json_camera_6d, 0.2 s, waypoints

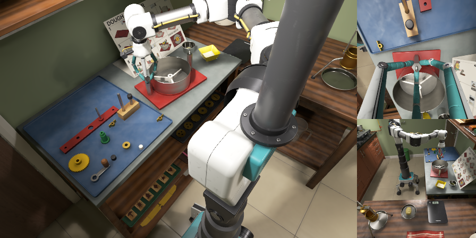R -140 -179 1089, 5 63 78, -13 -77 63, 17, tips 0 -15 198, 13 8 198, -13 8 199. Base. Camera 1677, -5 -63 -78
{"arm": {"position": [-0.140, -0.179, 1.089], "rotation": [-0.990, 0.129, -0.047, -0.130, -0.766, 0.630], "gripper": 0.017, "thumb": [0.000, -0.015, 0.198], "index": [0.013, 0.008, 0.198], "middle": [-0.013, 0.008, 0.199]}, "base": [0.000, 0.000, 0.000]}

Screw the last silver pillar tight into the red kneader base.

{"arm": {"position": [-0.141, -0.179, 1.089], "rotation": [-0.856, -0.376, 0.355, 0.515, -0.680, 0.522], "gripper": 0.021, "thumb": [0.000, 0.009, 0.189], "index": [-0.017, -0.010, 0.183], "middle": [0.018, -0.012, 0.183]}, "base": [0.000, 0.000, 0.000]}
